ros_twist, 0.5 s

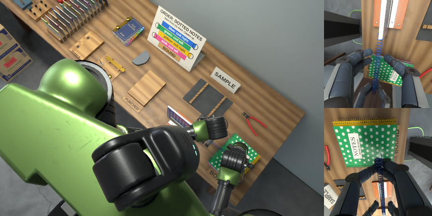R 380 -141 143, 0 0 -100, -100 2 0, 0, tips 0 -1 142, 12 1 145, -12 0 145. L 380 -17 167, -21 2 -98, 98 -1 -21, 26, tips 0 22 146, 12 -21 146, -12 -21 147. Base. Camera 33 -53 1336, 26 23 -94, 65 -76 -1

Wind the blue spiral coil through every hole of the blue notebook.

right_twist: {linear: {x: 0.000, y: 0.001, z: 0.000}, angular: {x: 0.00, y: 0.00, z: 0.00}}
right_gripper: {position: 0.000}
right_thumb: {thumb_x: 0.000, thumb_y: 0.000, thumb_z: 0.000}
right_index: {index_x: 0.000, index_y: 0.000, index_z: 0.000}
right_middle: {middle_x: 0.000, middle_y: 0.000, middle_z: 0.000}
left_twist: {linear: {x: -0.008, y: 0.001, z: -0.001}, angular: {x: -0.03, y: -1.32, z: 0.00}}
left_gripper: {position: 0.026}
left_thumb: {thumb_x: 0.000, thumb_y: 0.000, thumb_z: 0.000}
left_index: {index_x: 0.000, index_y: 0.000, index_z: 0.000}
left_middle: {middle_x: 0.000, middle_y: 0.000, middle_z: 0.000}
cmd_vel: {linear: {x: 0.000, y: 0.000}, angular: {z: 0.000}}
